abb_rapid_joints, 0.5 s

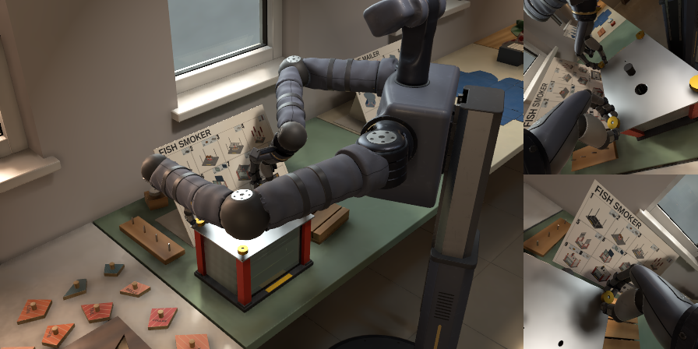R joints 88 1 -99 111 62 -112 141, 409 42 186, 1 1 -100, 84 -54 0, 18, tips 15 30 125, 24 63 126, 6 62 125, -10 43 56, -22 42 50. L joints 85 55 -93 86 124 -75 -83, 504 242 185, 1 0 -100, 29 96 0, 18, tips 14 -30 124, 24 -63 126, 6 -61 125, -10 -43 56, -22 -41 51. Torso joints 757. Base. Camera -74 1307 1062, 30 -79 -53, -94 -35 -1
T_ROB_R: MoveAbsJ [88.1,0.7,-98.9,110.7,61.9,-111.7,140.5], vmax, fine, tool0;
T_ROB_R: g_MoveTo 17.8;
T_ROB_R: Set_thumb [15.4,29.6,124.9];
T_ROB_R: Set_index [24.3,63.2,126.2];
T_ROB_R: Set_middle [6.1,61.7,125.0];
T_ROB_R: Set_ring [-9.9,42.8,55.6];
T_ROB_R: Set_little [-21.9,41.8,50.5];
T_ROB_L: MoveAbsJ [85.3,54.8,-93.0,86.5,124.4,-75.2,-82.7], vmax, fine, tool0;
T_ROB_L: g_MoveTo 17.6;
T_ROB_L: Set_thumb [14.3,-29.7,123.8];
T_ROB_L: Set_index [24.3,-63.5,125.6];
T_ROB_L: Set_middle [5.6,-61.1,124.6];
T_ROB_L: Set_ring [-10.0,-43.3,55.7];
T_ROB_L: Set_little [-21.7,-41.3,51.1];
Set_torso [757.1];
Set_base [0.0,0.0,0.0];

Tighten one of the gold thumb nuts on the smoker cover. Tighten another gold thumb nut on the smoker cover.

T_ROB_R: MoveAbsJ [94.0,14.0,-105.1,123.7,48.2,-82.8,104.0], vmax, fine, tool0;
T_ROB_R: g_MoveTo 34.0;
T_ROB_R: Set_thumb [15.2,21.7,124.7];
T_ROB_R: Set_index [24.4,72.0,125.7];
T_ROB_R: Set_middle [6.0,70.9,125.4];
T_ROB_R: Set_ring [-9.9,41.8,58.6];
T_ROB_R: Set_little [-21.8,40.8,52.5];
T_ROB_L: MoveAbsJ [86.2,62.2,-95.2,97.1,118.1,-58.7,-58.0], vmax, fine, tool0;
T_ROB_L: g_MoveTo 32.2;
T_ROB_L: Set_thumb [15.1,-23.7,124.0];
T_ROB_L: Set_index [24.5,-71.1,125.7];
T_ROB_L: Set_middle [5.5,-70.4,125.1];
T_ROB_L: Set_ring [-10.0,-41.8,58.7];
T_ROB_L: Set_little [-21.7,-40.3,53.6];
Set_torso [759.3];
Set_base [0.1,0.0,0.0];
